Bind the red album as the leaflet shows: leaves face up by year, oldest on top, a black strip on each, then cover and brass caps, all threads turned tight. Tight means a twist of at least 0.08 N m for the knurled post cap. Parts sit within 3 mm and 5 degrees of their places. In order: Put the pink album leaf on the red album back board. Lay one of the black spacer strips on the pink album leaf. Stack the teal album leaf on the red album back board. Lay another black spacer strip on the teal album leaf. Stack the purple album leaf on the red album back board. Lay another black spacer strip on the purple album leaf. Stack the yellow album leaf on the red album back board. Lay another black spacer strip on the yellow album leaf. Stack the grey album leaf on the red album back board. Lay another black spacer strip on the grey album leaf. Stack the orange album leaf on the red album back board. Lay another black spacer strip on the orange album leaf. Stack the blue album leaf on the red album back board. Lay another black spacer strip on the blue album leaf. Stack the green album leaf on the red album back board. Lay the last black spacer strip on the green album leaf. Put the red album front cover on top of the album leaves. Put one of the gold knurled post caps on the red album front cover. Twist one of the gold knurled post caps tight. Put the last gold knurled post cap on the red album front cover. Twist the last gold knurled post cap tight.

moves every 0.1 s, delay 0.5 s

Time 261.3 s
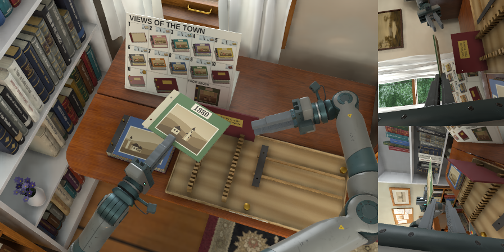C560 R532767400407535493536593496026e593743320 L466764396556500583503600499004e385828306

R510516495499506476500 L482547505500494499500
R510517495499506475500 L491554502500497500500
R510518495498505475500 L497557501
R510522495498505476500 L500556499e490516464
R509527495498505477500 L502552499
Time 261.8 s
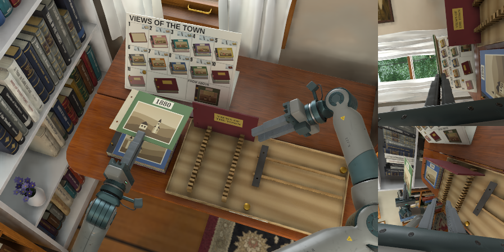C560 R534774398422563498563577489026e595741315 L446770402538499593504600499004e384833298

R509535496499505477500 L502544499
R508544497499505478500 L501534499
R508551499499505478500 L501524499
R507556499499505479500 L501516500
R507554499499504481500
